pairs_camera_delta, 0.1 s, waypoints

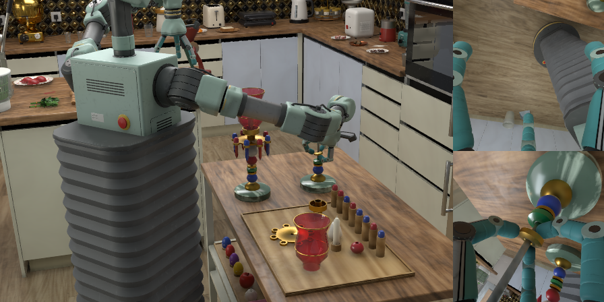R 321 13 2147, -23 64 73, -54 54 -65, 24, tips 0 -21 132, 17 10 131, -17 10 131. L -185 -332 2193, 4 94 34, 83 16 -53, 142, tips 0 82 147, 71 -41 147, -71 -41 147. Base. Camera 883, -4 -94 -34

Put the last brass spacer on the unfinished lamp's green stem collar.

R: position x=+0 y=+9 z=+3 rotation rx=-0.2 ry=-0.1 rz=-0.3 grip=-1 thumb thumb_x=+0 thumb_y=+0 thumb_z=+0 index index_x=-2 index_y=+0 index_z=-1 middle middle_x=+1 middle_y=+0 middle_z=+0 | L: position x=+0 y=+0 z=+0 rotation rx=+0.0 ry=+0.0 rz=-0.1 | base forward=+0 left=+0 turn_left=+0.0
